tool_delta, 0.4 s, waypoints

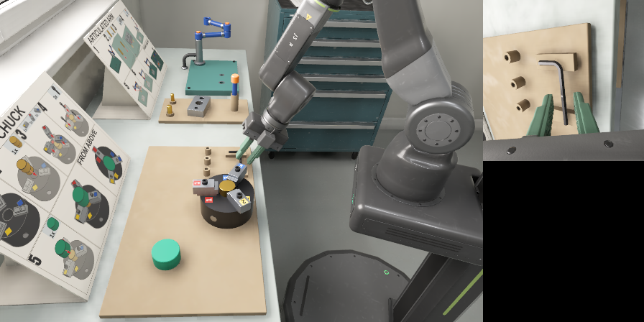R 32 558 696, -49 87 -1, 87 50 3, 25. Base. Camera 602, 2 64 77, 100 -4 0

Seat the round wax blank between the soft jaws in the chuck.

R501499516500500500489 B500500500
